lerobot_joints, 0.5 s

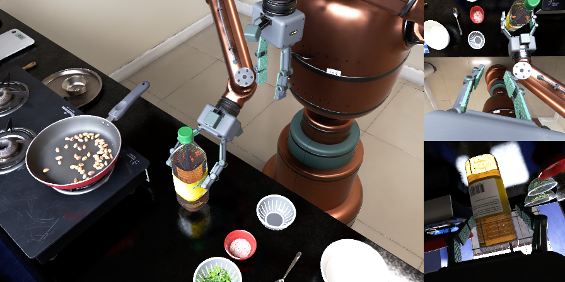R joints 125 32 -123 92 -131 47 -66, 773 -34 129, 86 4 -51, -4 100 0, 109. L joints 120 48 -72 86 119 -105 -127, 588 71 362, 0 0 -100, -27 -96 0, 56. Torso joints 340. Camera 1183 440 924, -49 -46 -74, -66 75 -3
{"right_j1.pos": 124.5, "right_j2.pos": 32.3, "right_j3.pos": -122.7, "right_j4.pos": 91.5, "right_j5.pos": -130.8, "right_j6.pos": 46.5, "right_j7.pos": -66.3, "right_grip.pos": 79, "left_j1.pos": 120.1, "left_j2.pos": 48.0, "left_j3.pos": -71.8, "left_j4.pos": 85.7, "left_j5.pos": 119.1, "left_j6.pos": -105.0, "left_j7.pos": -126.8, "left_grip.pos": 41, "t1.pos": 340.4}

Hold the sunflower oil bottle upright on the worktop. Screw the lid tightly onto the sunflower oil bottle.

{"right_j1.pos": 130.6, "right_j2.pos": 36.4, "right_j3.pos": -121.4, "right_j4.pos": 102.8, "right_j5.pos": -129.2, "right_j6.pos": 51.7, "right_j7.pos": -63.9, "right_grip.pos": 79, "left_j1.pos": 120.1, "left_j2.pos": 48.0, "left_j3.pos": -71.8, "left_j4.pos": 85.7, "left_j5.pos": 119.1, "left_j6.pos": -105.0, "left_j7.pos": -126.8, "left_grip.pos": 41, "t1.pos": 340.4}
